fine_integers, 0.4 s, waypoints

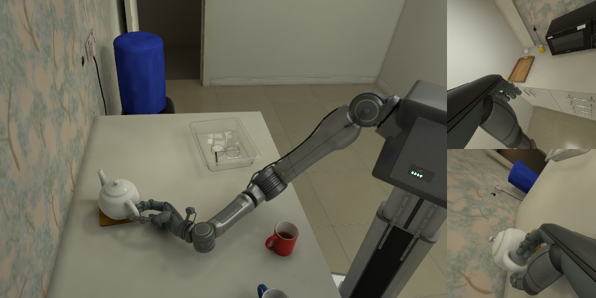R 632 -766 76, 66 -75 1, -73 -64 -24, 40, tips 18 27 148, 28 85 149, 8 85 149, -12 48 78, -25 47 71. L 446 407 532, 0 0 -100, -100 0 0, 114, tips 18 13 147, 25 -124 148, 5 -124 149, -15 -125 145, -33 -123 122. Camera 1137 -98 994, -66 -44 -61, -59 80 6
63153,-76579,7567,16717,-10168,18796,3951,1802,2726,14841,2827,8455,14893,774,8458,14876,-1190,4779,7834,-2512,4665,7050,44611,40655,53220,22210,-22207,-34,11420,1789,1259,14701,2509,-12408,14843,478,-12448,14911,-1495,-12531,14464,-3344,-12295,12239

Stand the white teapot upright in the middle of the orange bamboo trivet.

62116,-71918,10033,16717,-10171,18806,4899,1830,2066,14766,2828,9096,14894,775,9023,14877,-1224,4782,7807,-2473,4670,7059,44595,40626,53227,22215,-22211,-17,11420,1789,1258,14702,2510,-12407,14843,478,-12447,14911,-1495,-12531,14464,-3344,-12294,12239
